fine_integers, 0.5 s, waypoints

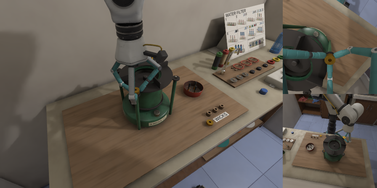R 480 145 999, 0 0 -100, 1 100 0, 20, tips 0 -16 166, 14 8 166, -14 9 166. Camera 182 271 1322, 65 -32 -69, -48 -88 -5
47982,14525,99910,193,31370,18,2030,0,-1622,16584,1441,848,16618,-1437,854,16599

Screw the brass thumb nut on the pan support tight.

48019,14480,100023,-4865,31019,-58,2572,0,-1966,16554,1614,927,16656,-1697,1001,16606
